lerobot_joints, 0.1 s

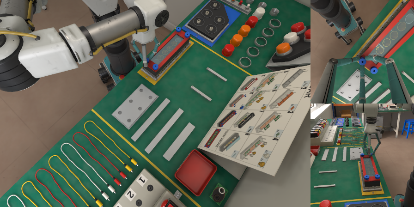R joints 107 20 -97 118 -84 82 -112, 349 42 862, 0 0 -100, 87 50 0, 20, tips 0 -15 199, 16 7 199, -14 9 199. Torso joints 254. Base. Camera 756 -139 1483, -31 17 -93, 50 87 -1
{"j1.pos": 106.8, "j2.pos": 19.6, "j3.pos": -97.4, "j4.pos": 118.3, "j5.pos": -84.2, "j6.pos": 82.1, "j7.pos": -112.2, "grip.pos": 11, "thumb_x.pos": 0.0, "thumb_y.pos": -15.3, "thumb_z.pos": 199.4, "index_x.pos": 15.6, "index_y.pos": 7.0, "index_z.pos": 199.5, "middle_x.pos": -14.0, "middle_y.pos": 8.8, "middle_z.pos": 199.0, "t1.pos": 254.2, "forward.pos": 0.0, "left.pos": 0.0, "turn_left.pos": 0.0}

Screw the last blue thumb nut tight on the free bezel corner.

{"j1.pos": 108.5, "j2.pos": 19.5, "j3.pos": -99.0, "j4.pos": 118.3, "j5.pos": -83.3, "j6.pos": 80.5, "j7.pos": -77.7, "grip.pos": 3, "thumb_x.pos": 0.0, "thumb_y.pos": -7.4, "thumb_z.pos": 197.4, "index_x.pos": 4.2, "index_y.pos": 5.0, "index_z.pos": 196.1, "middle_x.pos": -6.5, "middle_y.pos": 2.7, "middle_z.pos": 196.4, "t1.pos": 253.8, "forward.pos": 0.1, "left.pos": 0.2, "turn_left.pos": 0.0}
